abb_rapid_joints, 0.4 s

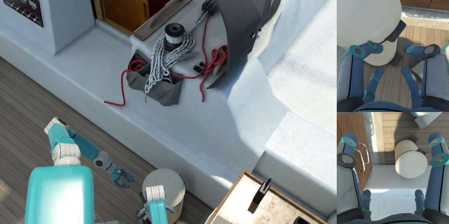R joints 104 25 -65 95 95 -98 2, 418 21 773, 0 0 -100, 0 100 0, 126, tips 0 -73 123, 72 0 123, 0 72 123, -72 0 123. L joints -19 56 -26 111 -119 7 -76, 293 326 421, 61 -46 -65, -6 -84 54, 45, tips 0 29 123, 29 0 123, 0 -29 123, -29 0 123. Torso joints 188. Camera 376 -470 2248, 9 56 -82, 99 -13 2
T_ROB_R: MoveAbsJ [104.1,25.1,-65.3,95.1,94.5,-97.8,2.2], vmax, fine, tool0;
T_ROB_R: g_MoveTo 126.1;
T_ROB_R: Set_thumb [0.0,-72.5,123.2];
T_ROB_R: Set_index [72.4,0.0,123.3];
T_ROB_R: Set_middle [0.0,72.4,123.3];
T_ROB_R: Set_ring [-72.4,0.0,123.3];
T_ROB_L: MoveAbsJ [-19.1,55.9,-25.8,111.2,-119.3,7.3,-75.9], vmax, fine, tool0;
T_ROB_L: g_MoveTo 45.3;
T_ROB_L: Set_thumb [0.0,29.3,122.9];
T_ROB_L: Set_index [29.4,0.0,123.3];
T_ROB_L: Set_middle [0.0,-29.4,123.3];
T_ROB_L: Set_ring [-29.4,0.0,123.3];
Set_torso [187.5];

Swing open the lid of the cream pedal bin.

T_ROB_L: MoveAbsJ [-12.1,49.2,-35.9,100.5,-119.7,-7.2,-77.3], vmax, fine, tool0;
T_ROB_L: g_MoveTo 32.2;
T_ROB_L: Set_thumb [0.0,22.3,121.6];
T_ROB_L: Set_index [19.6,0.0,120.7];
T_ROB_L: Set_middle [0.0,-19.6,120.7];
T_ROB_L: Set_ring [-19.5,0.0,120.7];
